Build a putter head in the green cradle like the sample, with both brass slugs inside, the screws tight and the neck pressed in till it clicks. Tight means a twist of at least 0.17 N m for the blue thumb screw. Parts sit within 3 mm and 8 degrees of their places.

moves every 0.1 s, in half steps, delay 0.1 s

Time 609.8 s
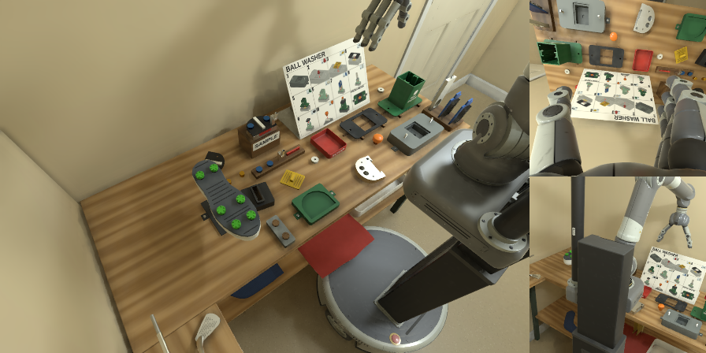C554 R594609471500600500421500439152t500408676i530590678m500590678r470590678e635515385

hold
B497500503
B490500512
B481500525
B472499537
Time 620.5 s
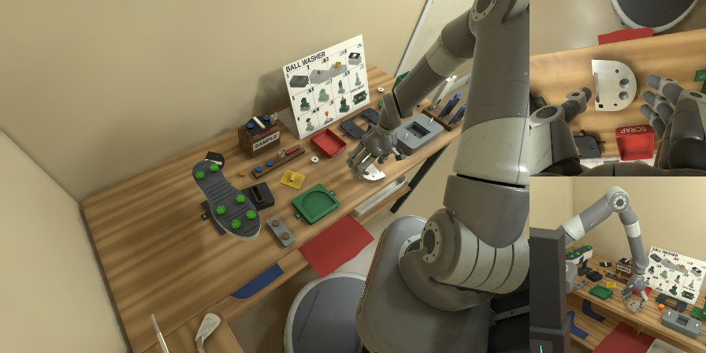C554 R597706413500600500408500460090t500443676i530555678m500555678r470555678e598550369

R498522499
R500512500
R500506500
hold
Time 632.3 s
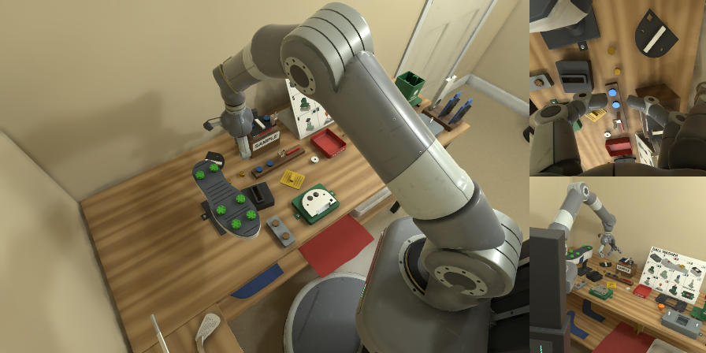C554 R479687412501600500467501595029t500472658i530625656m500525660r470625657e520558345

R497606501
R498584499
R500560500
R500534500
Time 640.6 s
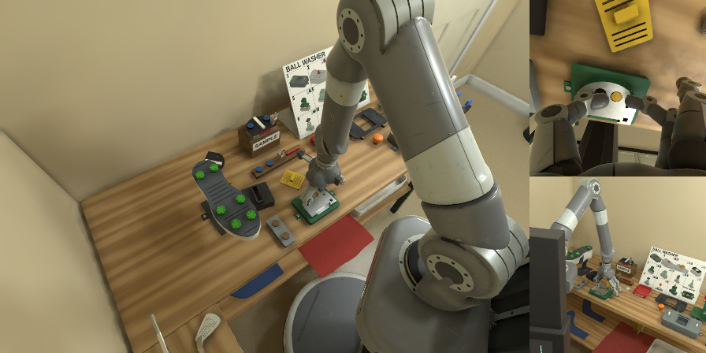C554 R546708384500600500572500569026t500474658i530611668m500523660r470613667e541545353

Rt500501500r500509492
R500494500t500501500i500507494r500509492
R500478500r500509492
R502460508500508500500
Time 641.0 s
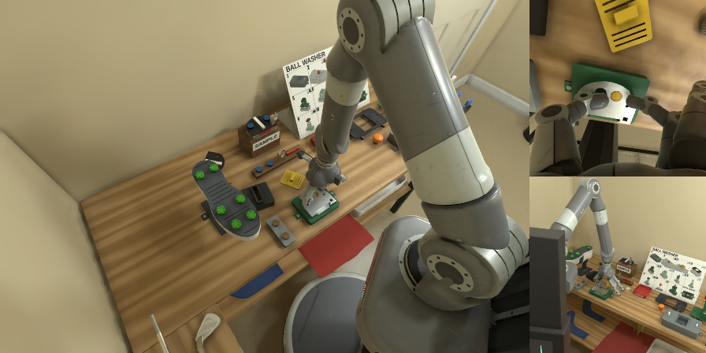C554 R546706384500600500572500569026t500474658i530623659m500523660r470620661e541544351

R501446529500530500500r500505496
R498446553500554500500i500501499r500503497
R489462575498572499500r500501499
R480482589498580499500
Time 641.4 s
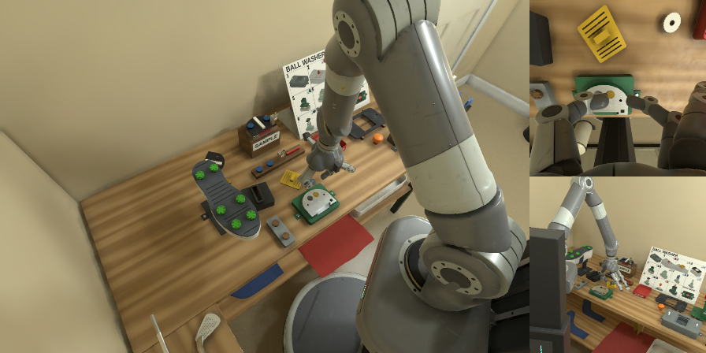C554 R545695395499600500593501538026t500474658i530624658m500523660r470625657e534542344

R477496591500584500500
R476502589501584498500i500502498
R477504587501584498500
R475508586502584501500
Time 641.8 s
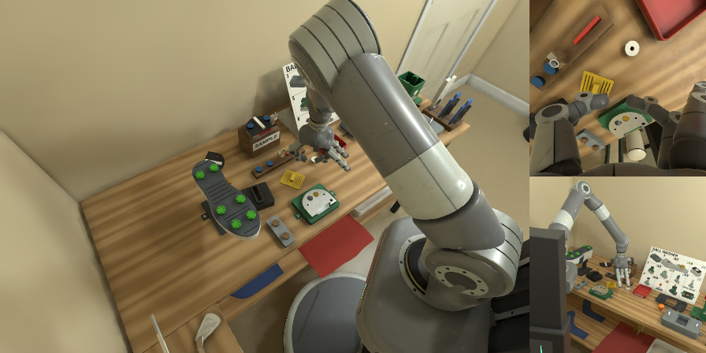C554 R540695415500600499596499473026t500474658i530623659m500523660r470625657e521557347

R475510590502584501500
R475514590502578501500
R477524580503566499500i500503497
R482532559503548499500
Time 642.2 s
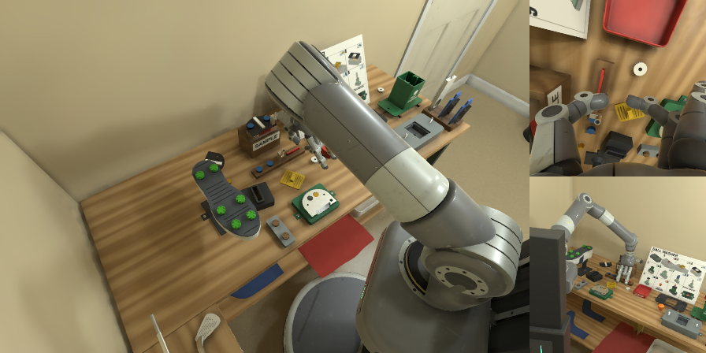C554 R534698434501600499564499423026t500474658i530623659m500523660r470625657e515576354

R491534534502522501500
R497528512
hold
R500502500
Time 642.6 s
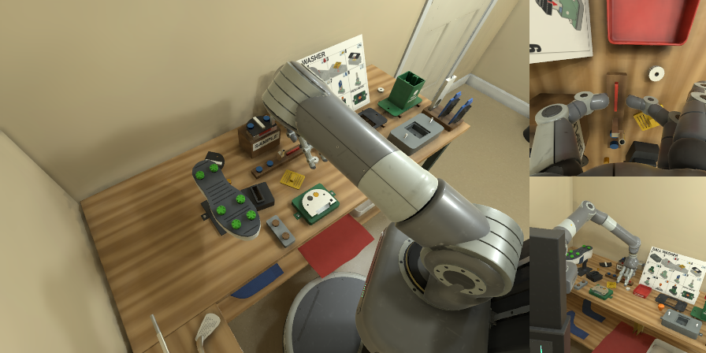C554 R533704438500600499556499417026t500474658i530622659m500523660r470625657e515583357

R500498500502500501500
hold
hold
R498506499t500503500i500502498m500497500
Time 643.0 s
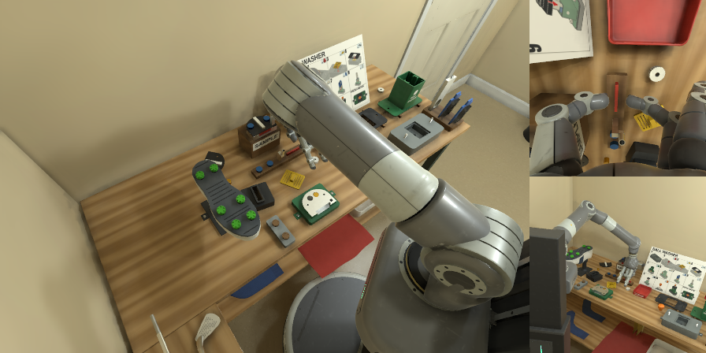C554 R533704439500600500556500417026t500474658i530622659m500523660r470625657e515582357

R497514498t500501499m500498499
R497522498t500503499i500500499m500495498r500497503
R498526499t500499500i500503497m500499500r500499500
R500522500t500501499i500503497m500497499r500499501
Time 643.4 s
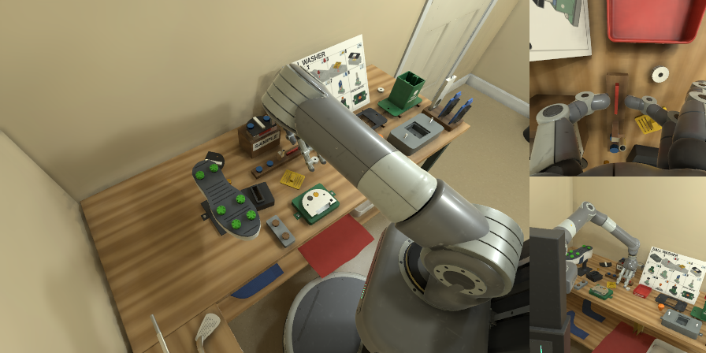C554 R532708438500600500556500417021t500476657i530619662m500520659r470623659e514585358

R500516500500498500500t500502500i500505495m500499501r500502498
Rt500501500m500499500r500501499
Rt500503499i500502498m500496498r500497502
Rt500501500i500505495m500499500r500502498
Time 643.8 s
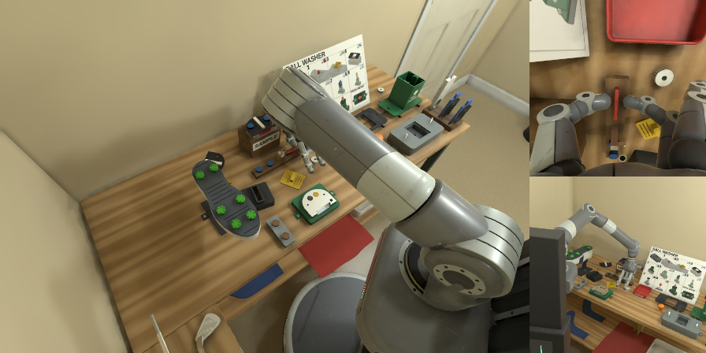C554 R533710438500600500556500417018t500477657i530619662m500518659r470620661e515586358

Rt500502499i500504496m500497499r500503498
Rt500500501i500506495m500501501r500506495
Rt500503501m500498501
Rt500504501i500506495m500497502
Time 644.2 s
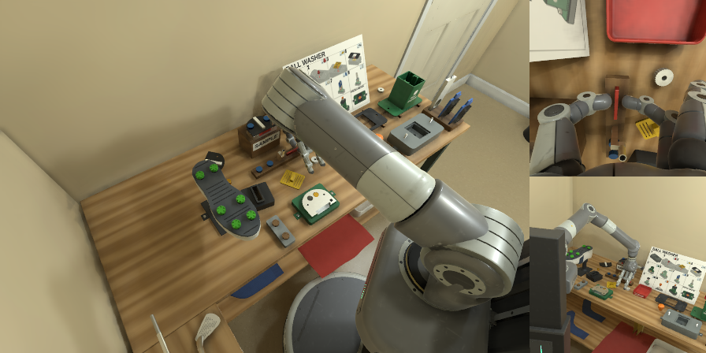C554 R532710438500600500556500417015t500478658i530622660m500517659r470624658e515586358

Rt500505500m500496501
Rt500505500m500495500
Rt500504500m500495500
Rt500504500m500495500
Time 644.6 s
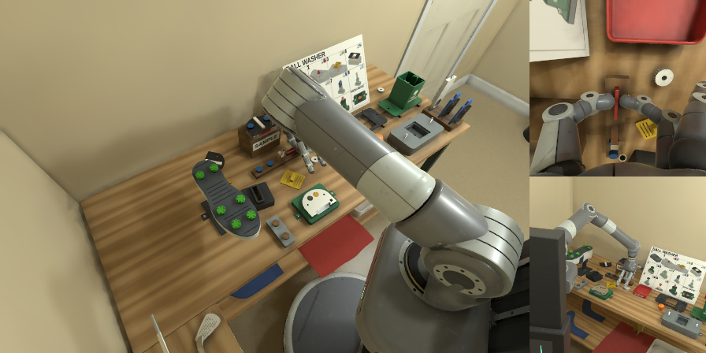C554 R532710438500600500556500417005t500484658i530624658m500512660r470624657e515586358

Rt500504500m500495500
R500498500t500504500
R500484500t500501500m500499500
R500466500t500501499i500500499m500497498r500499500
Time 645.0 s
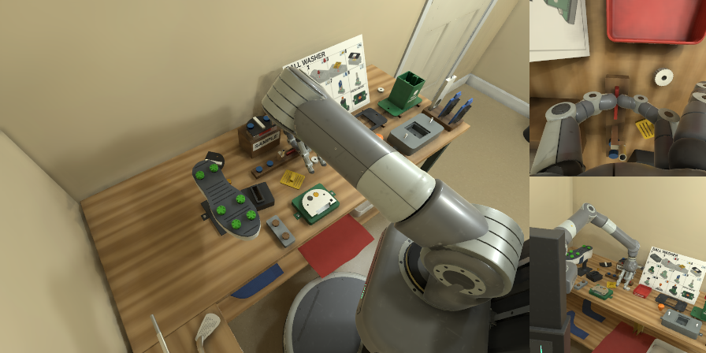C554 R533709438500600500556500417000t500487659i530624658m500509661r470624657e515585358

R500442500t500502497i500497502m500494496r500497503
R501424494t500503497i500494505m500493496r500493506
R507416474t500505497i500494505m500492496r500492506
R515424446i500495504r500492506
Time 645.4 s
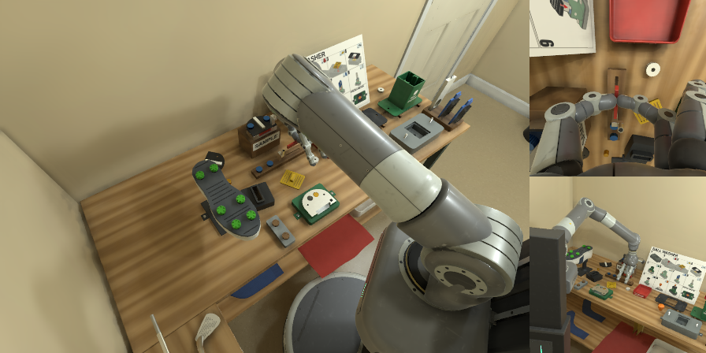C554 R533693436500600500556500417000t500486658i530615666m500508660r470618663e515574352

R525460417i500495503r500492506
R532500395i500495503m500492495r500492505
R535520390i500497502r500492505
R538526389i500494504r500492505
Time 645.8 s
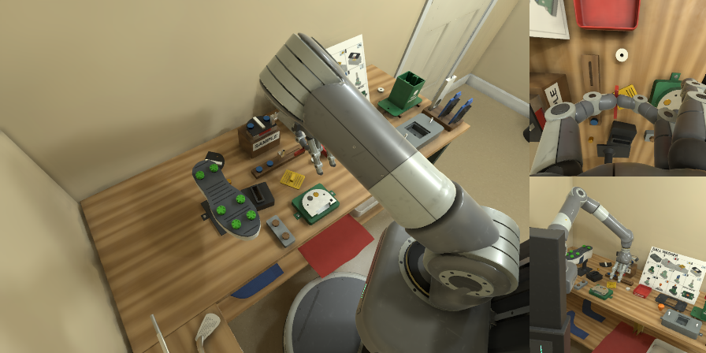C554 R539690415499600501556501417000t500486658i530609669m500508660r470608669e514561340

R538526389i500493504r500492505
R537526391i500496502r500492505
R537528391i500498501r500494503
R536528393i500497501
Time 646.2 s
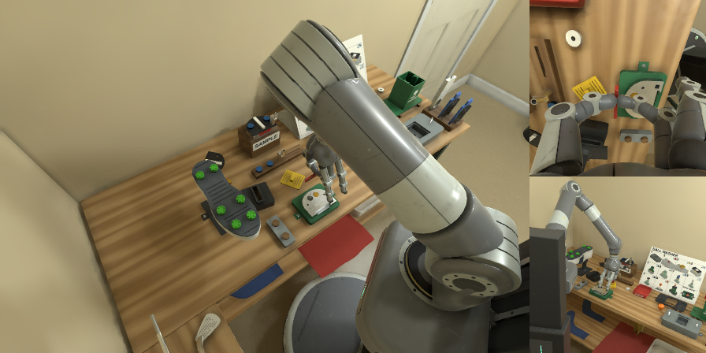C554 R548696390500600501556501417000t500486658i530603673m500508660r470599675e515553333

R532522407
R527518425i500496502r500497501
R516520451i500495502
R508520476
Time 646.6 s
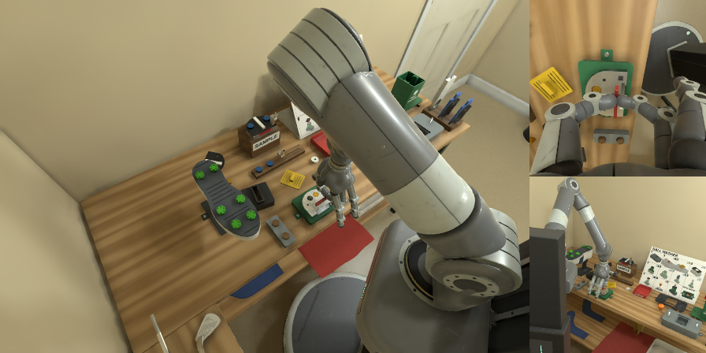C554 R554701373500600500556501417000t500486658i530599675m500508660r470596676e516550331

R504512490
R502504497
hold
hold
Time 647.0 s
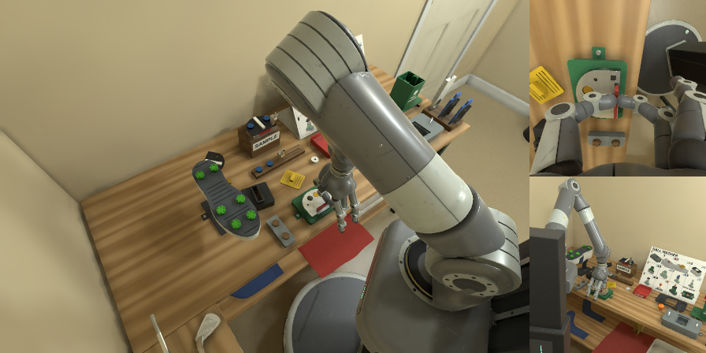C554 R554703372500600500556500417000t500486658i530595676m500508660r470595676e516551332

hold
hold
hold
R500502500501500503500
R500508500501500506500
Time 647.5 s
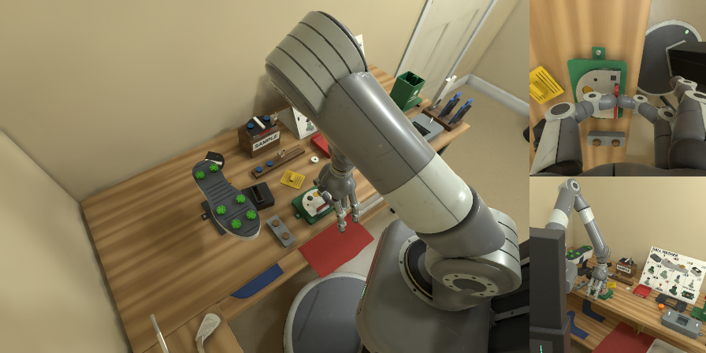C554 R554703372499600500557500418000t500486658i530595676m500508660r470595676e516551333

R501510503500500507500
R501510503
R500510500
R498510499502500501500
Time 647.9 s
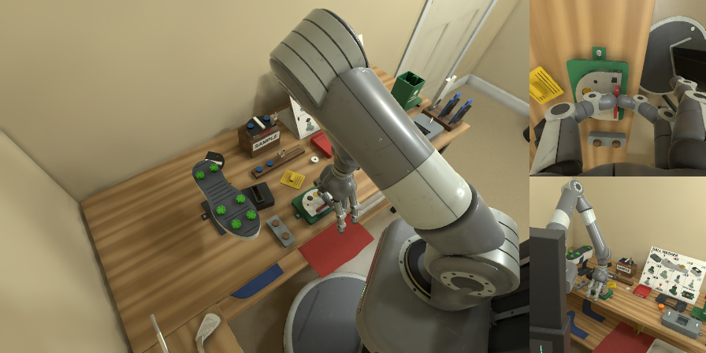C554 R554705372496600500557502418000t500486658i530595676m500508660r470595676e517553336

R500510500
R500510500
R500510500
hold
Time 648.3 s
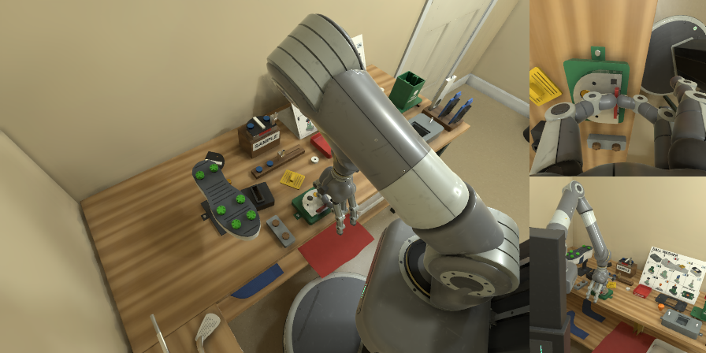C554 R554708372496600501556503418000t500486658i530595676m500508660r470595676e516555338

hold
hold
Rt500503498i500499500m500495497
Rt500501500i500499500m500499500
Rt500499500i500501500m500501500
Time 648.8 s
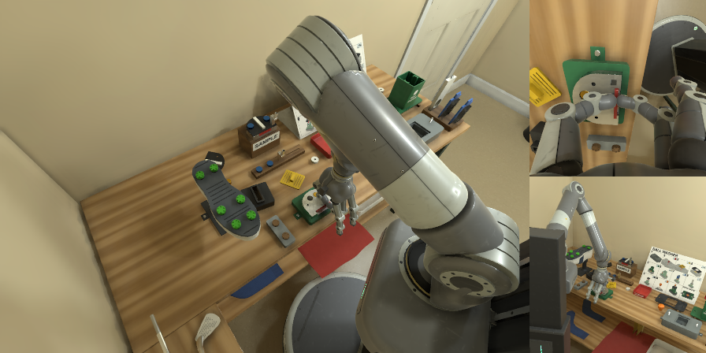C554 R554708372496600501556503418000t500486658i530595676m500508660r470595676e516555338

Rt500497500i500501500m500503500
Rt500493500i500509496m500509500r500508496
Rt500485501i500517491m500516500r500517491
Rt500489500i500519489r500517490
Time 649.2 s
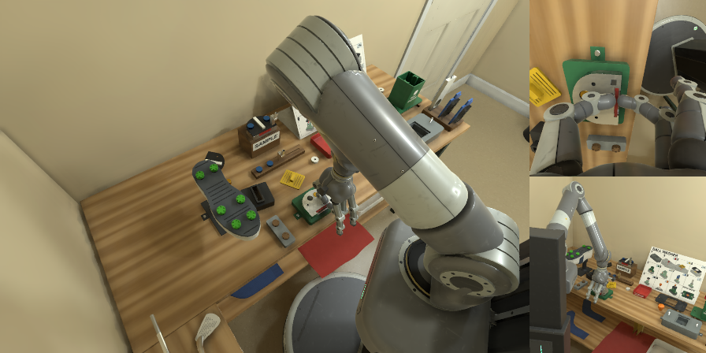C554 R554708372496600501556503418008t500482658i530600674m500513660r470599674e516555338

Ri500516489r500516489
Rt500498499i500511491r500514489
Ri500509492r500511492
Rr500507495
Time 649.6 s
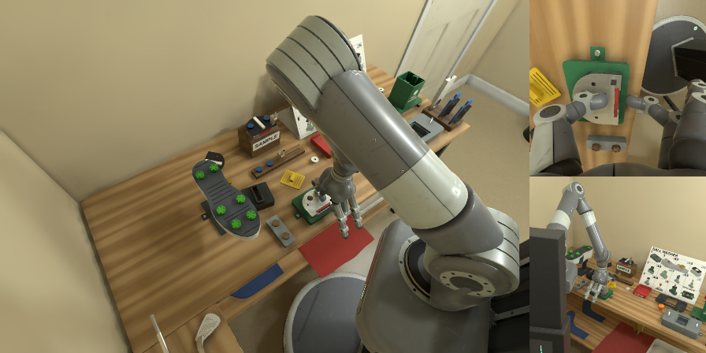C554 R554708372496600501556503418028t500473658i530619661m500524660r470620661e516555338

Ri500504497
R500494500
R500478500r500500499
R497458501500496500500
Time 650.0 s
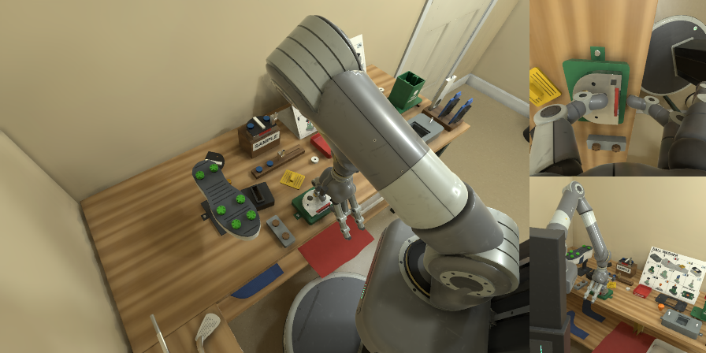C554 R554707372496600501556503418029t500473658i530625657m500525661r470623658e517553336

R490436505501488498500r500503497
R478424512500470496500
R461428521501442494500r500505496
R447438528504422493500r500505496
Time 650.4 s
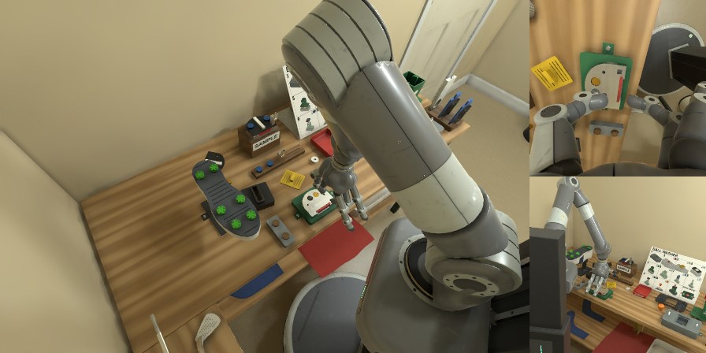C554 R550692374497600501570503429029t500473658i530625657m500525661r470622660e523540324

R440454533506416494500r500503497
R437468534506414494500r500500499
R436478536508414495500r500501499
R437484534508416498500r500503497
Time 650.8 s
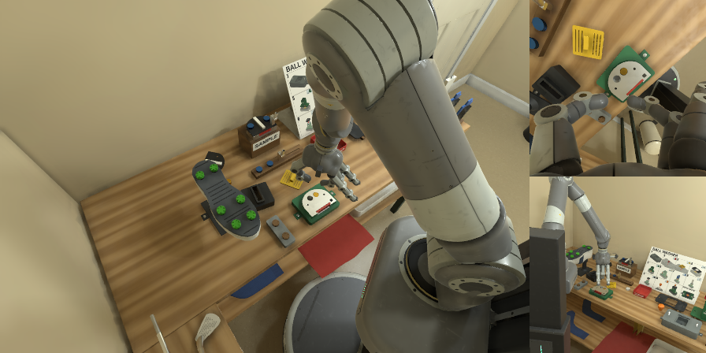C554 R537683381500600505599501487029t500473658i530625657m500525661r470622660e526535318

R440488533507416500500r500503497
R440492533509416501500r500504497
R441494531510418504500r500504496
R442494530509418505500r500503497
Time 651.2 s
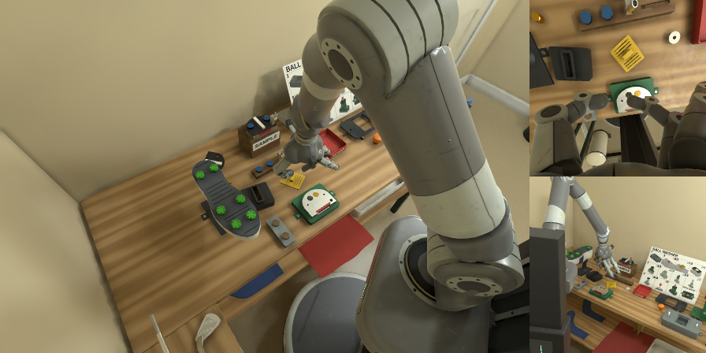C554 R523681389496599510586498551029t500473658i530625657m500525661r470623658e531533323

R444496529507416504500r500501499
R443498531506416506500
R440498529505418508500
R441500527504418509500
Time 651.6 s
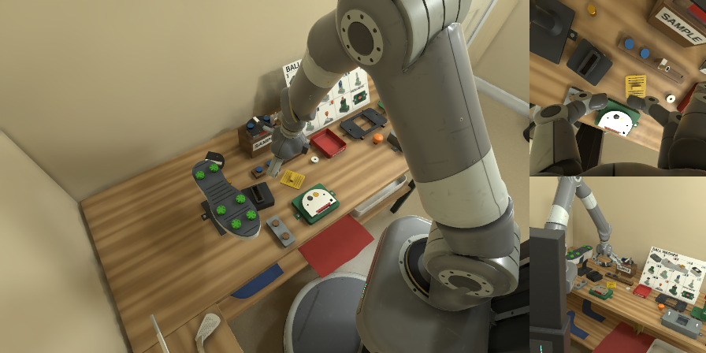C554 R510680396486599509537497593029t500473658i530625657m500525661r470625656e537534333

R440502524503416511500
R440504522500416512500
R437504522498418511500
R435508518498418511500
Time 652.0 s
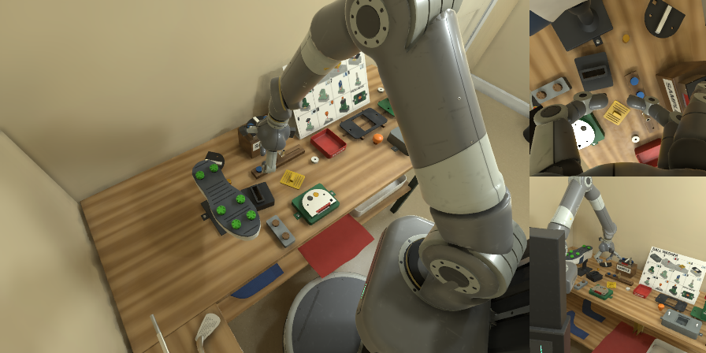C554 R496680401477597498472496596029t500473658i530625657m500525661r470625657e541539346

R431512514496416510500
R429518508495416509500
R429526505495418509500
R431538502493418507500e461592549
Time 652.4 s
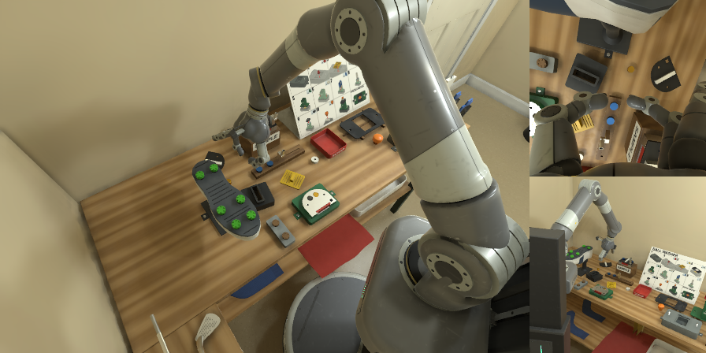C554 R480683403478595479419494559029t500473658i530625657m500525661r470625657e537554359

R439556500494420506500
R449570499494428506500
R467576501495450504500
R482572503497472501500
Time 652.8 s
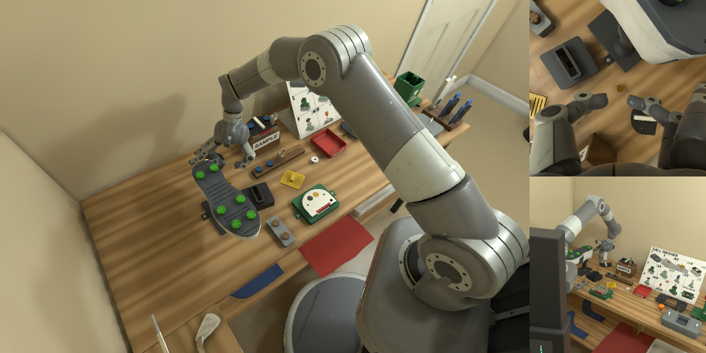C554 R468696403491593465400492505029t500473658i530625657m500525661r470625657e528578367

R493554500
R497536498502498501500
hold
R499502502
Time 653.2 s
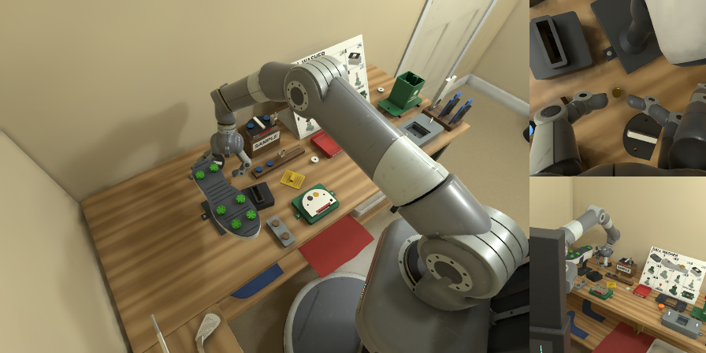C554 R467707403495593463400493496029t500473658i530625657m500525661r470625657e526586368

hold
hold
hold
R499506497499492502500
R498514496499484502500
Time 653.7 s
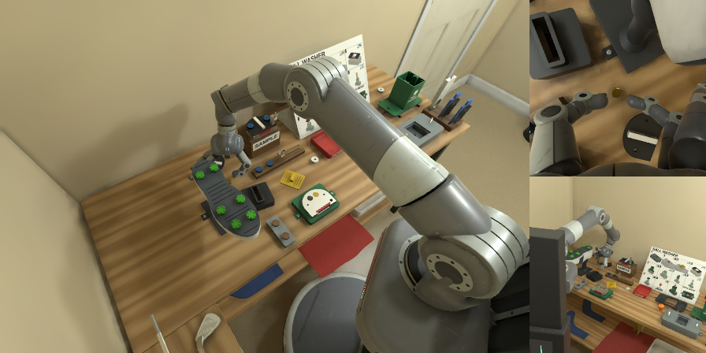C554 R466707403494593464400492495029t500473658i530625657m500525661r470625657e526587368

R497522498500488500500
R497526498
R499522497500498500500
R501514498
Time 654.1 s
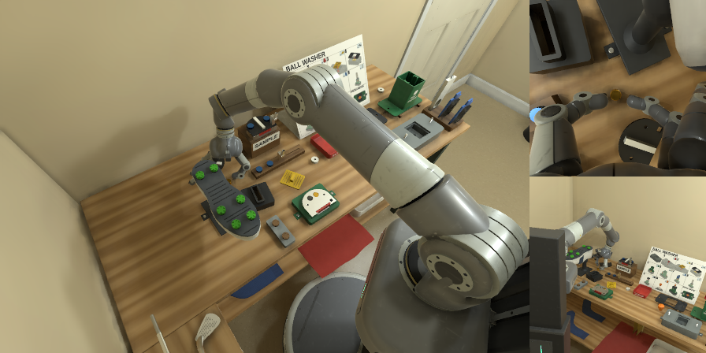C554 R466712402497593463401492488029t500473658i530625657m500525661r470625657e524592369

R500506500
hold
hold
hold
Rt500505500m500494500
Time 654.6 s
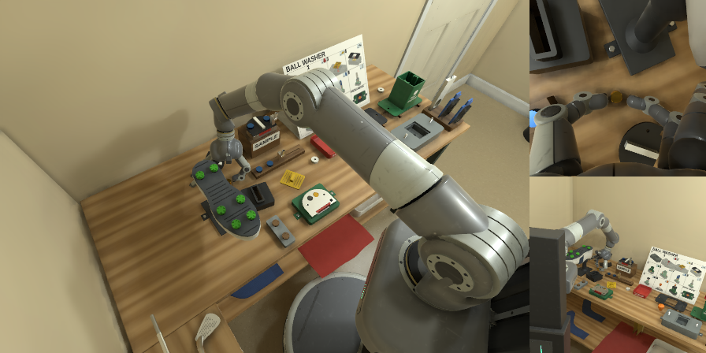C554 R466714402497593463401492488029t500473658i530625657m500525661r470625657e524593369

hold
hold
Rt500503500m500494499
Rt500503500m500494500
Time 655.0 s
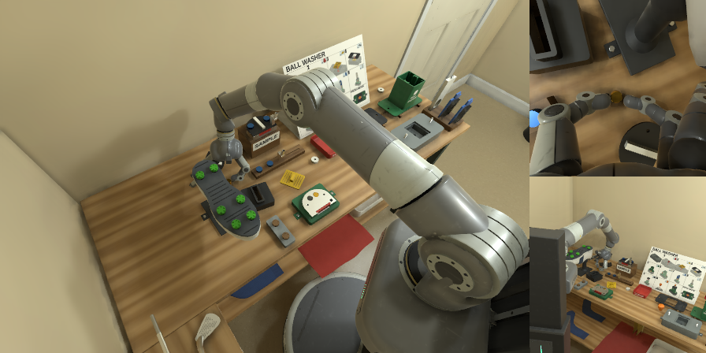C554 R466714402497593463401492488018t500477658i530625657m500518660r470625657e524593369

Rt500503500m500495500
Rt500504500m500495500
Rt500500499m500499499
Rt500501498i500499501m500496497r500498502
Rt500503498i500495504m500493496r500493506
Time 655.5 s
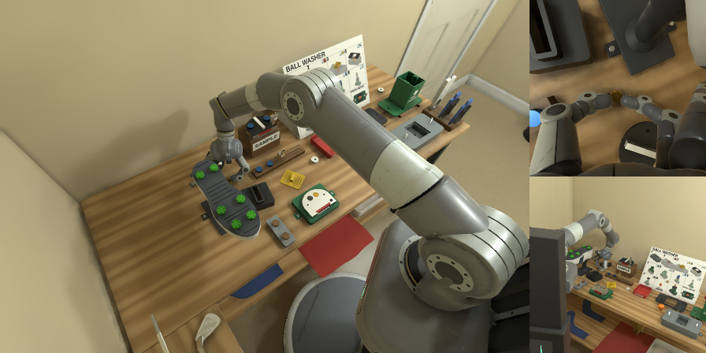C554 R466714402497593463401492488012t500479658i530625657m500515661r470625657e524593369

Rt500504498i500491507m500492496r500493506
Ri500492506r500492506
R502492501t500506497i500492506m500491496r500492506
R502478504i500492505r500492506
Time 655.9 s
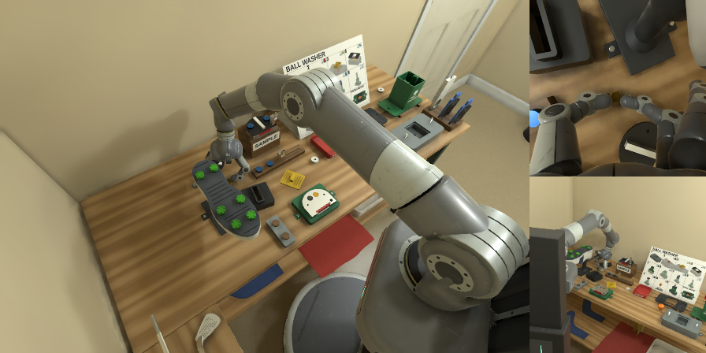C554 R466714402497593463401492488012t500479658i530616664m500514660r470617664e524592369

R515466518i500492505r500492505
R535462538i500492505r500492505
R556464554i500492505r500492505
R570460562i500492505r500492505
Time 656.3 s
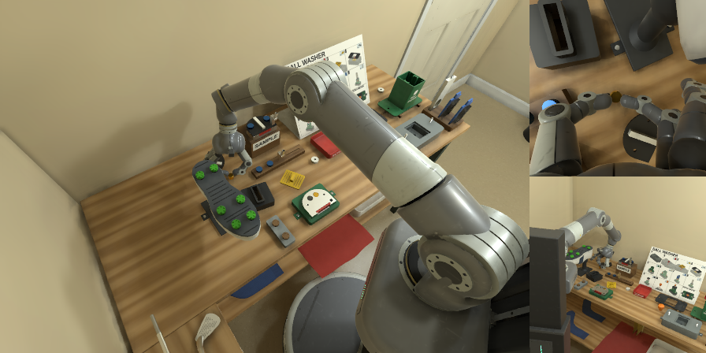C554 R471706408497593463401492488012t500479658i530606670m500514661r470607670e529587371

R582462546i500491504r500492504
R597468515
R602474483501494498500i500495502r500496502
R598480459501482498500r500496502
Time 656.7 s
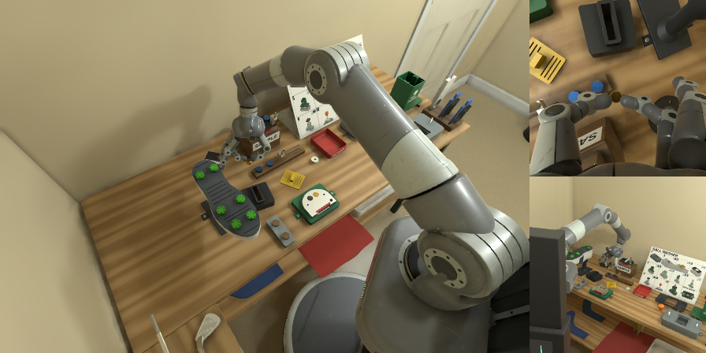C554 R491699415497593464401491487012t500479658i530596675m500514661r470598675e540574373

R592486442498470499500
R588492434498458499500
R585494430499450497500
R583496427499448497500
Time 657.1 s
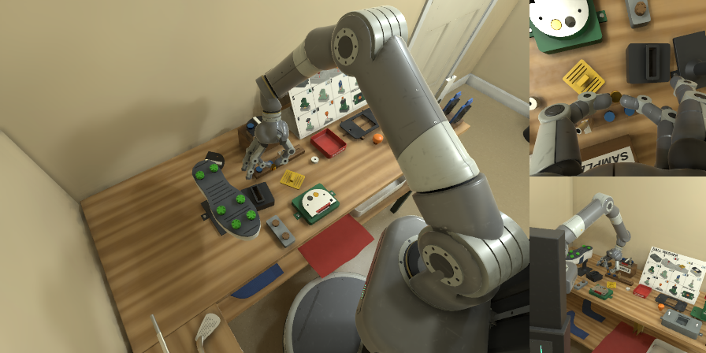C554 R512696402506593464408491462012t500479658i530595676m500514661r470595676e548559369

R581498426499446497500
R582502428499448497500
R576510434499456497500
R565522444498466499500
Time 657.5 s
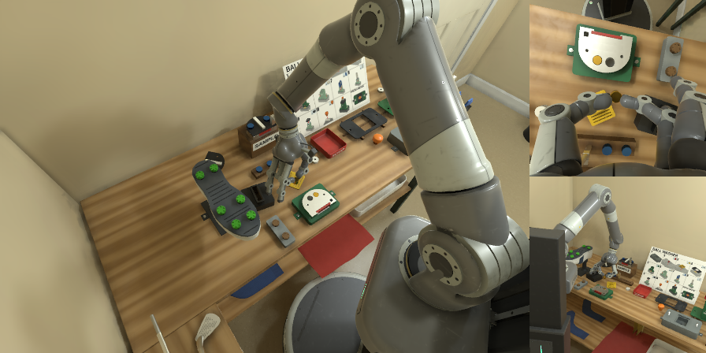C554 R531696386519593470429492430012t500479658i530595676m500514661r470595677e551549363

R545528462498480499500
R520530482
R506522494
R501510498
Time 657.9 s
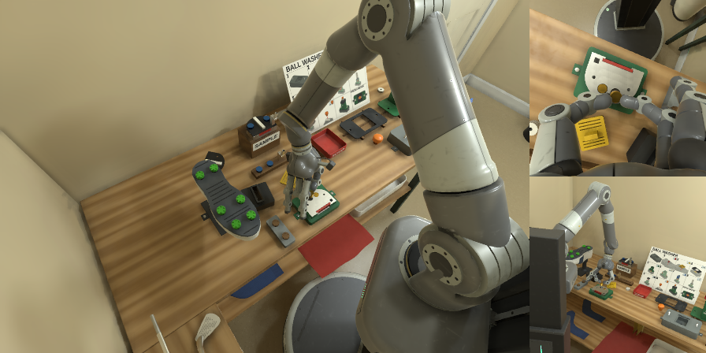C554 R539702380523593472438491422012t500479658i530595676m500514661r470595677e551550364

hold
hold
hold
hold
hold
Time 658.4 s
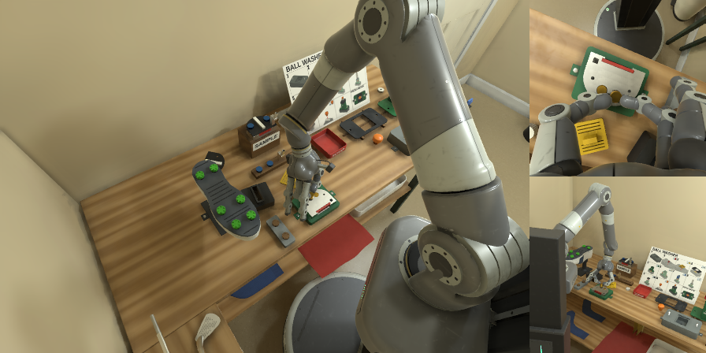C554 R539703379524593472438492422012t500479658i530595676m500514661r470595677e551551364

hold
R499502502
R499508502
R498510499
R498510499
R500512500
